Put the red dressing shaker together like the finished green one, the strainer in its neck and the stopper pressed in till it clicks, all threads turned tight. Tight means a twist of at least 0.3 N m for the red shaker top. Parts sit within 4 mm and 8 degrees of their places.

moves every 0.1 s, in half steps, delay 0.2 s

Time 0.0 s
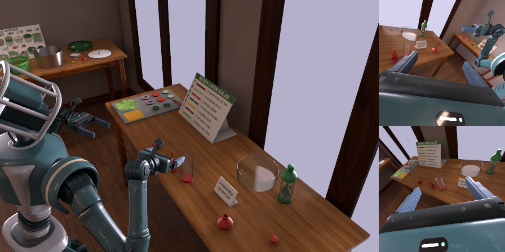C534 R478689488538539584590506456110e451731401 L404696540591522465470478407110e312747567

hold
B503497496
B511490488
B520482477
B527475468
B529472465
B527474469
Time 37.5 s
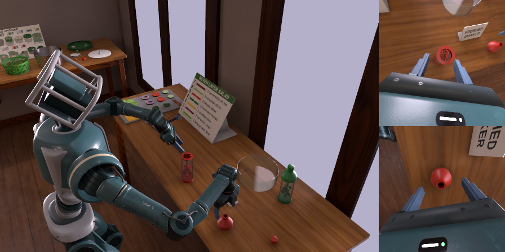C534 R535771487500600500575500566092e487722431 L489741565558582500506496400064e401710612

L487552504497522469500
L487552504495522469500
L487552504495522469500
L487552504497522469500
L485552504497522467500
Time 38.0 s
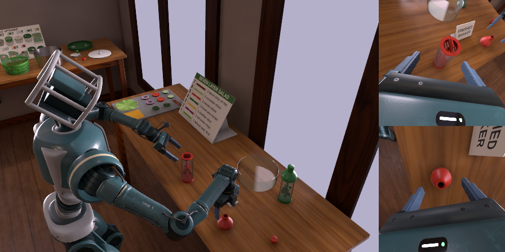C534 R535771487500600500575500566092e487722430 L485753566576563484485494401102e380720617

L486550502495522469500
L488544502496520473500e466526488
L489536502496516475500
L491528503497512481500
L493518503498508488500
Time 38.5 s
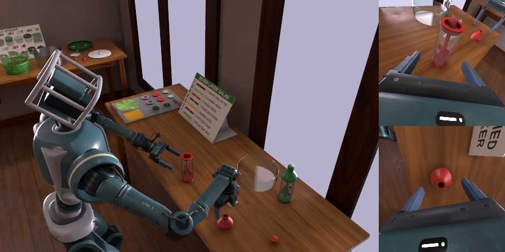C534 R535771487500600500575500566092e487722430 L481766567585540466464498407102e368727615

hold
hold
hold
hold
hold
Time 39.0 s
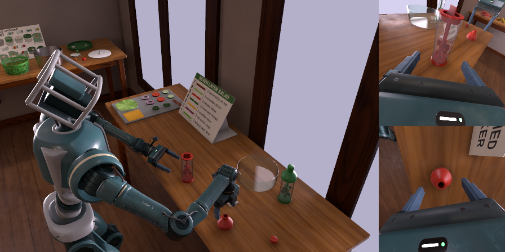C534 R535771487500600500575500566092e487722430 L480770568587530461459500409102e366728615

R500510498500500500490 L509504495500500500490
R501522496 L522508490
R501538492 L537516484
R503544492500500498500 L546520479502500502486
R503544492 L548518478
R501540496 L546514479
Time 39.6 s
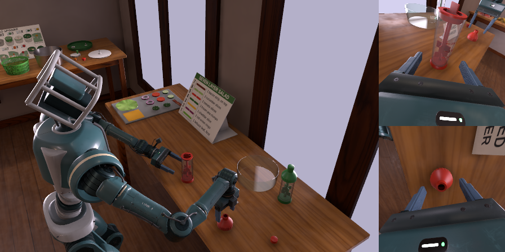C534 R535777486500600500575500566082e487723430 L485772565587530460458500409088e371730613

R500536498 L542510481
R498534500 L538508482
R500528500 L531504485
R500520500 L522502490
R500510500 L511502496
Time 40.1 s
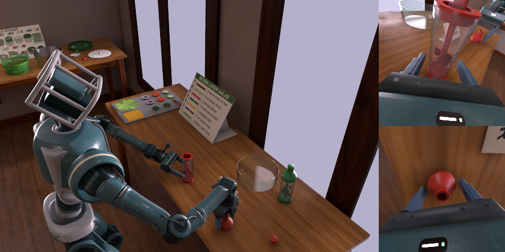C534 R535787485501600500575500567082e485726431 L497776560586531460458500409078e383733608

hold
R500500500
R500500500500500500460 L500500500500500500460
R500500500500500500460 L500500500500500500460
R500500500500500500460 L500500500500500500460
R500500500500500500460 L500500500500500500460
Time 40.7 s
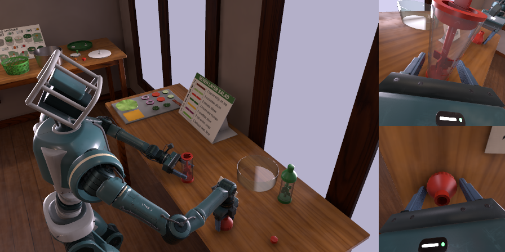C534 R536789485501600500575500566079e485727431 L499776559586531461458500409077e385734606

R500500500500500500490 L500500500500500500460
R500500500500500500490 L500500500500500500490
R500500500500500500490 L500500500500500500490
L500500500500500500490
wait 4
R500488500
R500472502500498500500
R497452508500494500500
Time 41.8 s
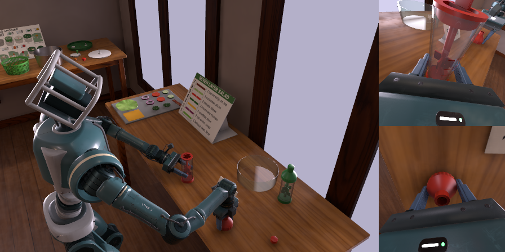C534 R536789485501600500575499567066e485727431 L499776559586531461458500409058e385733606

R491440519500486500500
R481432539500470500500
R472430558500454500500
R466428571500444500500
R463428575500442500500
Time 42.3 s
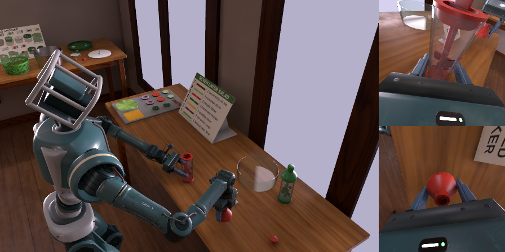C534 R534776489501600500567499575066e487723431 L499776559586531461458500409058e385733606

R463428575500442500500
R463432575500442500500
R462436579500442500500
R460442582500440500500e522454561
R457448586500438502500e520446564
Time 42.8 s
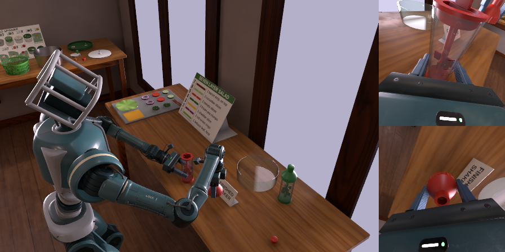C534 R524758509501600501521499598066e492717443 L499776559586531461458500409058e385733606

R457454588500440500500e515446569
R454462592500440500500e505456576
R454470594500440500500e498462583
R453478596500440500500e489472587
R453486596500440500500e481480590
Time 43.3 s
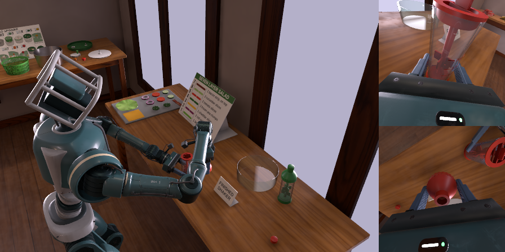C534 R514745532500600500466500594066e496705461 L499776559586531461458500409058e385733606

R454494590502444500500e476488583
R458498582502450500500
R466500567500460498500
R473500554500468498500
R482500537500478500500
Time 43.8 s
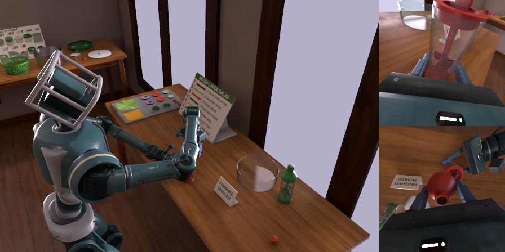C534 R502742556499600500424499565066e491700483 L499776559586531461458500409058e385734606

R488498524502486500500
R494500513502494500500
R499500504
hold
R500500498500500500500
